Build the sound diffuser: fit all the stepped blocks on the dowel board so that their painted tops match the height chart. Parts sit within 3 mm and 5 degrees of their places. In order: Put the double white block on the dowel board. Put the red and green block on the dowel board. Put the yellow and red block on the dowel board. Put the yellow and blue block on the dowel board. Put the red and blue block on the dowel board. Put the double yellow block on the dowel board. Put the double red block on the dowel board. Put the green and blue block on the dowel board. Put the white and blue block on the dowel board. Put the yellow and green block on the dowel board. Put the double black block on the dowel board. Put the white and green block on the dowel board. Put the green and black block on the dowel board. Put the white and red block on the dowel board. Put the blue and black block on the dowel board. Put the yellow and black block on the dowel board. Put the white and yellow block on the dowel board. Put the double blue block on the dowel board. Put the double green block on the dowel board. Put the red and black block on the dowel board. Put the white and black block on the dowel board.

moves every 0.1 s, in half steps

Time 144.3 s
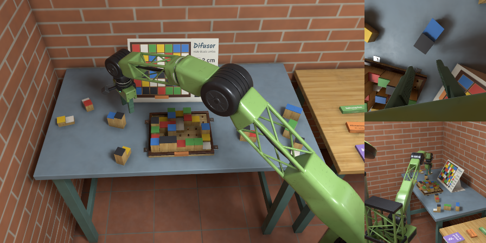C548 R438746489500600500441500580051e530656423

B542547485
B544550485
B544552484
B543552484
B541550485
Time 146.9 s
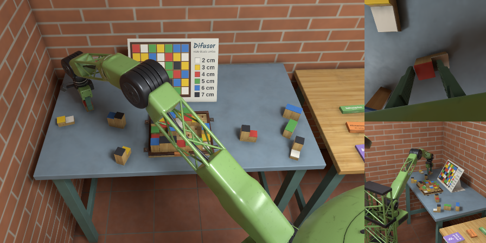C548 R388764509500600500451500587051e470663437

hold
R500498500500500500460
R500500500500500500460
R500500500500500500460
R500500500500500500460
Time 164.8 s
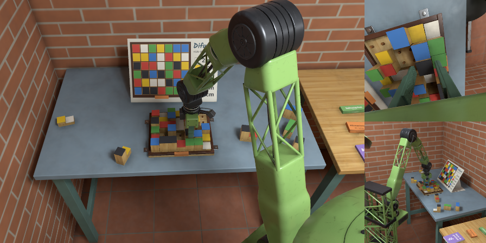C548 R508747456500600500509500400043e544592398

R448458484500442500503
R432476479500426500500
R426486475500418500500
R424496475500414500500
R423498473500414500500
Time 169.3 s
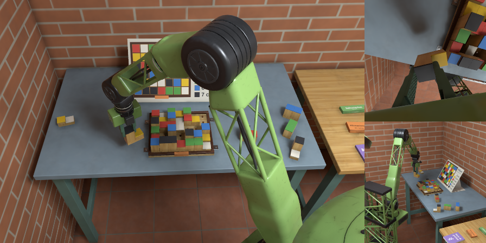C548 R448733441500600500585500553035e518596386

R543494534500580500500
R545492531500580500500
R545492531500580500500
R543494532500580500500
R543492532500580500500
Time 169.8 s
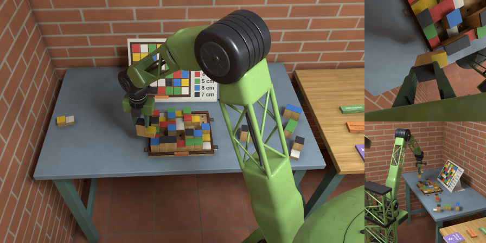C548 R461731451499600500596501474034e526594389

R543494532500580500500
R543494532500580500500
R543492532500580500500
R543494532499580498500
R543498532499580498500
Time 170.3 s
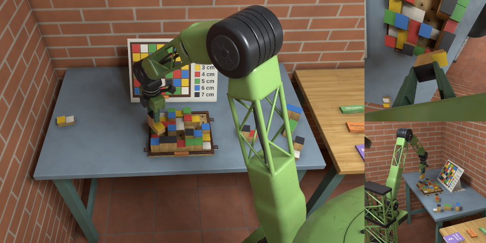C548 R473729459500600500552500415035e532593392

R540506531500576500500
R537510528500568500500
R531516521500556500500
R517524513502534499500
R508530506502514499500
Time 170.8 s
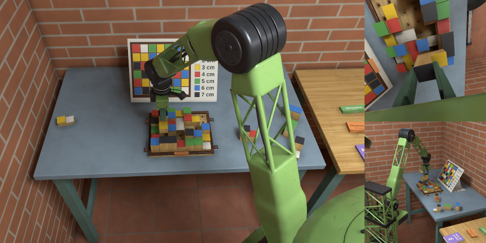C548 R480734465500600500506500400035e535594396

R501522502
hold
R500498500500500500500
hold
R500500500
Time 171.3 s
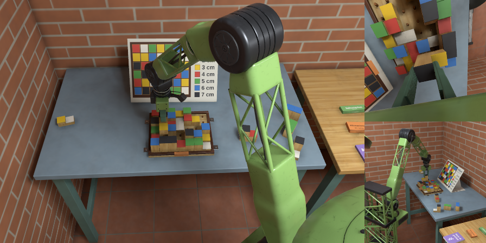C548 R481736465500600500505500400035e534595397

R499504498
R501508497
R501510497
R500510500
R496510499
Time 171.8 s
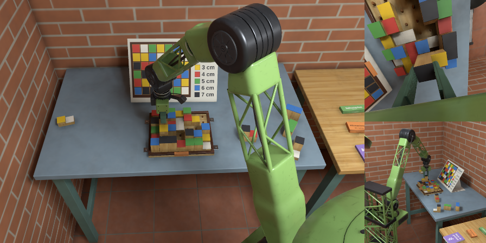C548 R481738465500600500505500400035e533595398

R496510499
R496510499
R498510501
R502510499
R504510499
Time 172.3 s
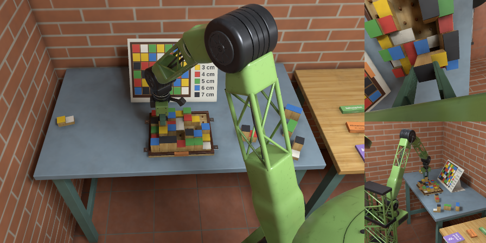C548 R480741464500600500505500400035e531596400

R504510499
R502512499
R502512499
R501512497
R501510497
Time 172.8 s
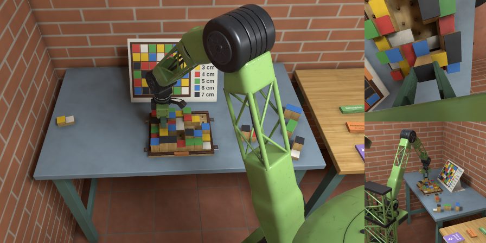C548 R481744464500600500505500400035e531597401

R499510498
R499510498
R500510500
R498510501
R496512501
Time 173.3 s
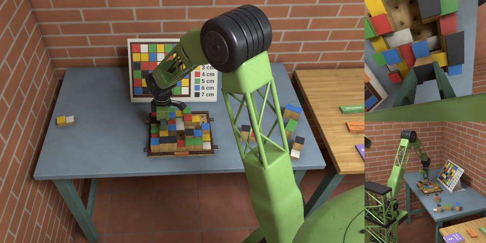C548 R480747464500600500505500400035e529598402

R498512501
R498510501
R498510501
R498512501
R500512500
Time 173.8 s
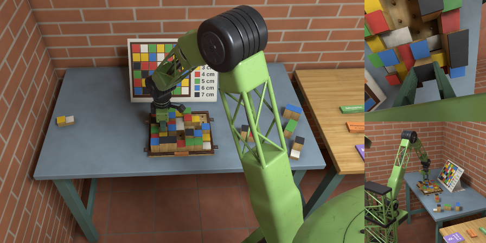C548 R480750464500600500505500400035e528599404

R502510499
R503510501
R501510502
R500512500
R499510498
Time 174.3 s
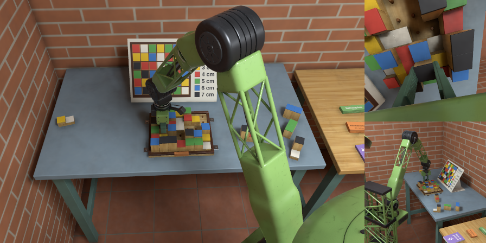C548 R480753464500600500505500400035e526601406

R500510500
R500510500
R500510500
hold
hold
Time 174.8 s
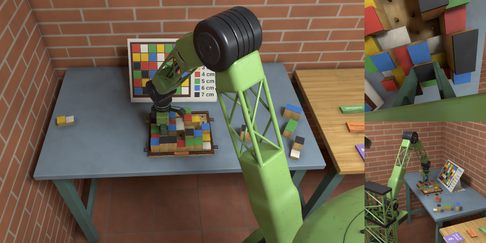C548 R480755464500600500505500400034e525602407

R500502500500502500510
R500502500500502500509
R500502500500500500500
hold
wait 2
R500474500
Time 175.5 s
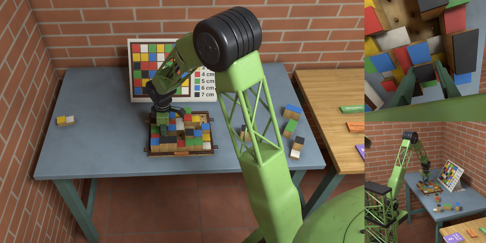C548 R480755464500600500505500400044e525602407

R494450502
R464440506500498500500
R424450513500496500503
R392472518500494500500
R378494521500492500500
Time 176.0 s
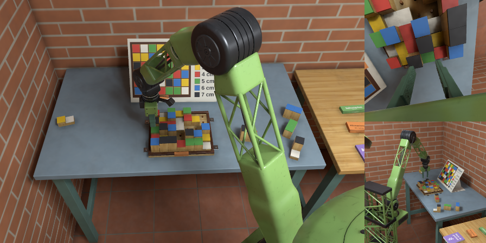C548 R466743467500600500507500400047e522601403

R371510523500492500500
R371514523500492500500
R372516523501492502500
R371518523501492502503
R372514521501494502500
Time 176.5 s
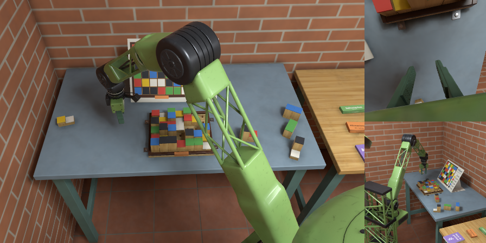C548 R432746473500600500515500401047e501615410

R370516521500494500500
R371516523500492500500
R371518523501492502500
R372516523501492502500
R372516523501492502500
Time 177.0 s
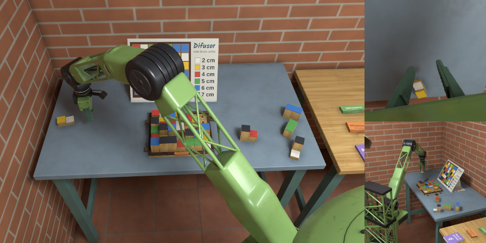C548 R401750479501600500521500402050e479635416

R372516523501492502500
R376514521501494502500
R391516521501494502500
R411520518501494502500
R446528510
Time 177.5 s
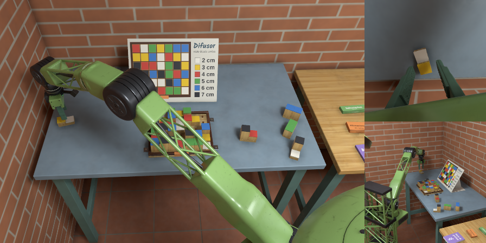C548 R367754485500600500527500404050e459662422

R477534506
R495520504
R499508503
hold
hold
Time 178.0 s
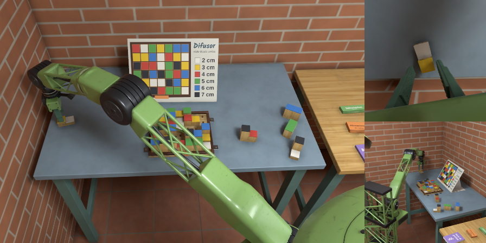C548 R364759486500600500528500404050e456666423

R499518498
R499536496500498500500
R499544496
R499534498
R500518500
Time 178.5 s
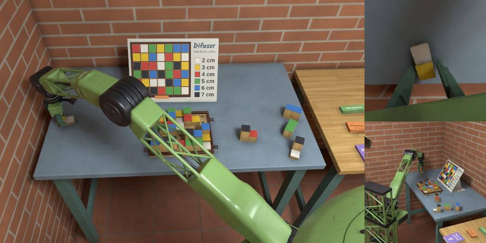C548 R364766485500600500529500404050e455669423

R500508500
hold
R500500500500500500460
R500500500500500500460
R500500500500500500460
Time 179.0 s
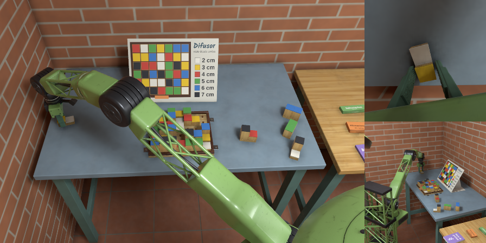C548 R364767485500600500529500404040e455669423

R500500500500500500460
hold
hold
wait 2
R500474500
R506444500
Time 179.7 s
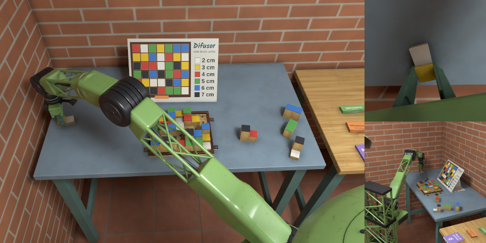C548 R364765485500600500529500404034e455668423

R525410498500494500500
R548398498500488500500
R582410497500482500500
R609438497500474500500
R627468494499470498500
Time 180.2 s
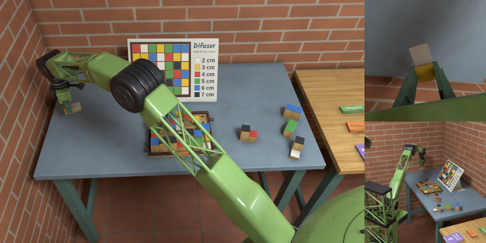C548 R380744485499600500541501409034e470646419

R633486494499468498500
R636498496499468498500
R635498494499468498500
R635498494499468498500
R636498496499468498500
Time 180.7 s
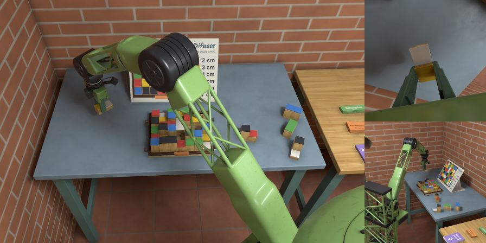C548 R416742483500600500566501425034e493623415

R636498496499468498500
R636496496499468498500
R636498496499468498500
R635498494500468500500
R633498494500468500500
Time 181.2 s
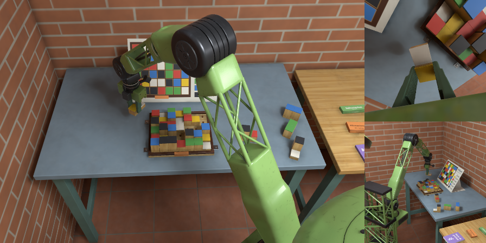C548 R453742481499600500586501448034e515608412

R634496496499468498500
R636498496499470498500
R636498496499470498500
R636496496499468498500
R634498496499468498500
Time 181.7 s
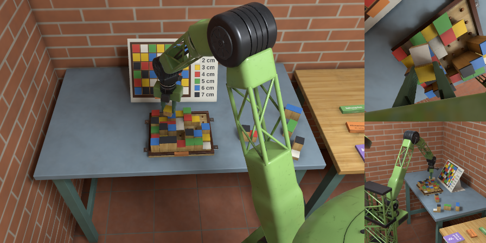C548 R489741479499600500597501476034e535599408

R634500496499468498500
R630502496499468498500
R615508496499472498500
R594514497502478499500
R559528501501486497500
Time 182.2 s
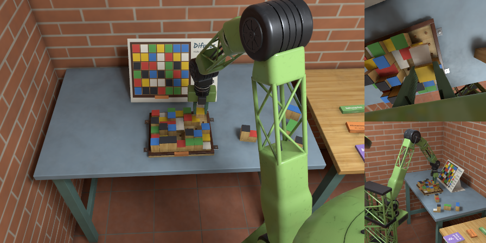C548 R521743477499600500600501502034e552593406

R528532501499494498500
R507524502
hold
hold
R498500501
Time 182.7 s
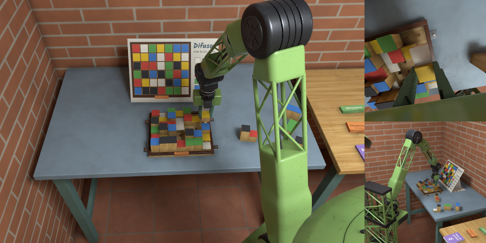C548 R525747477500600500600500505034e552595409

hold
R498504501
R498508501
R498510501
R500510500
R500512500
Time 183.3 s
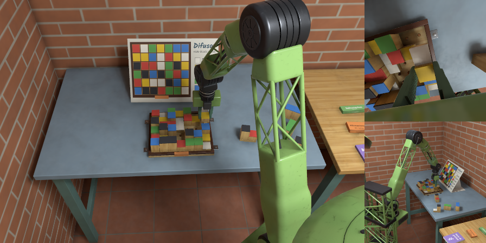C548 R525749477500600500600500505034e552596410

R500512500
R500512500
R502512499
R502512499
R500510500
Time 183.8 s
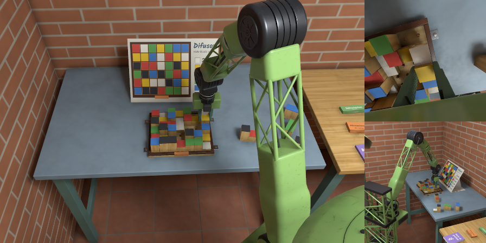C548 R525753477500600500600500505034e551597413

R500510500
R500512500
R502512499
R502512499
R500510500
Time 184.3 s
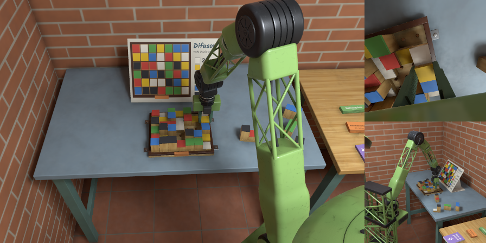C548 R525756477500600500600500505034e550598415

R498510501
R500512500
R499512498
R497512499
R497510499
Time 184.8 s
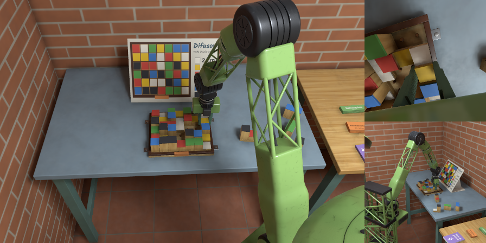C548 R525759477500600500600500505034e549600417

R498512501
R498510501
R500510500
R500510500
R500512500
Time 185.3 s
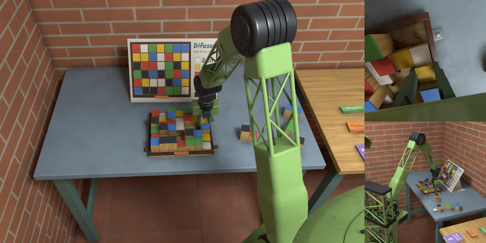C548 R524762477500600500600500505034e548601419

R502512499
R500512500
R500510500
hold
hold
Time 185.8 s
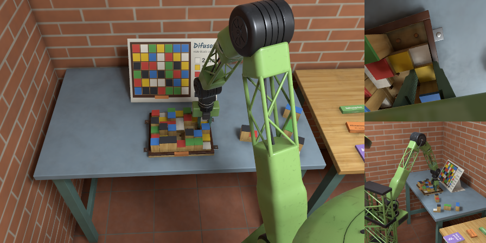C548 R524764477500600500600500505034e547602421

R500502500500500500510
R500502500500500500509
hold
hold
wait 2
R500476500
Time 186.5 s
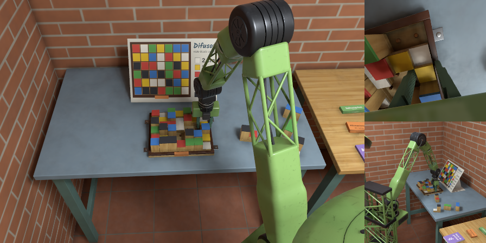C548 R524764477500600500600500505043e547602421

R500448500500498500500
R501420502502490499500
R499412511500478500504
R498436520500454500500
R496470531500434500505
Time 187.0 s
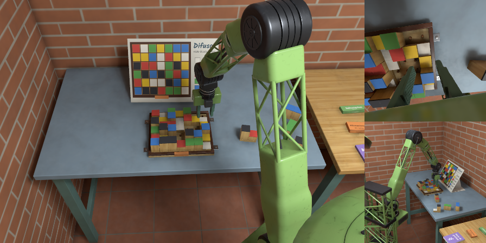C548 R524747478500600500599500517047e552595409

R493494536500424500500
R495498535500422500500
R496506533500426500500
R498514530500432500500
R498524524500446500500
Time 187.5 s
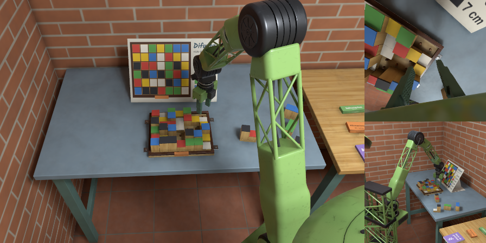C548 R523747488500600500561500580050e551598415

R498528518502462499500
R499520509502478499500
R499508503500492500500
hold
hold
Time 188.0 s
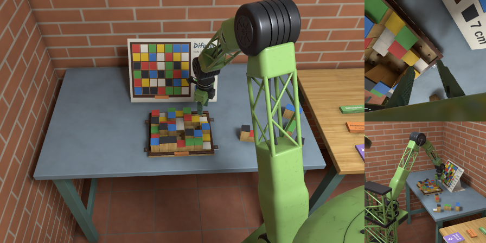C548 R523751490500600500544500590050e550600419

R502500499
B498497500
B493491500
B487482499
B481474499
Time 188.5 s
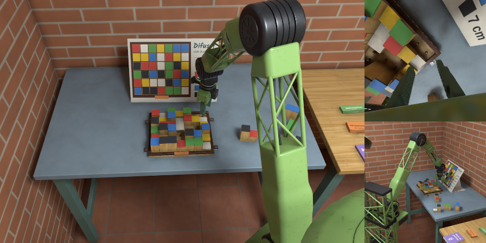C548 R528751490500600500545500589050e555600419

B476467499
B472460499
B468455499
B465451499
B463447499
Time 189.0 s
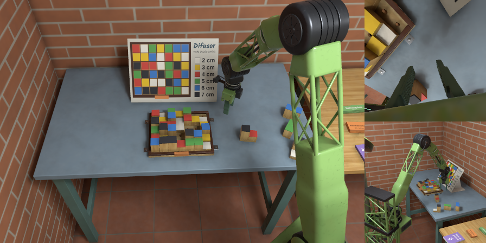C548 R555751492500600500545500589050e582600420

B461444498
B460443498
B460444498
B462445498
B464447499
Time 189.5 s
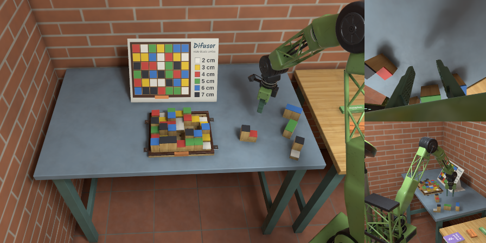C548 R593751494500600500546500589050e619600423

B466451499
B469456499
B473461499
B478467499
B482475499
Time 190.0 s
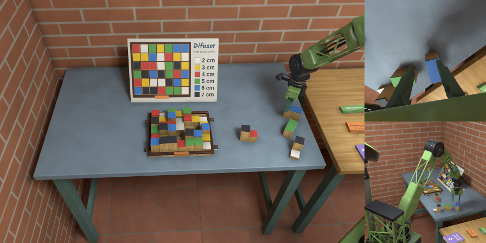C548 R622751496500600500546500589050e648600424

B488483499
B494491500
hold
hold
hold
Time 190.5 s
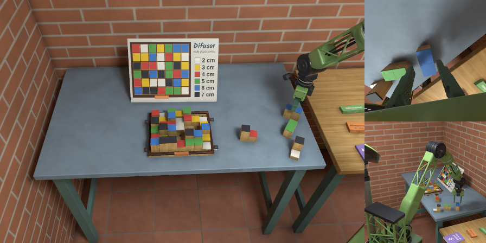C548 R627751496500600500546500589050e653600424

hold
hold
R503522503
R505542502
R503548503
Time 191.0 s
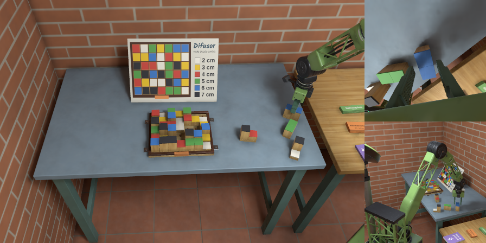C548 R628755497500600500546500589050e653602428

R502536499
R500522500
R500508500
hold
R500500500500500500460
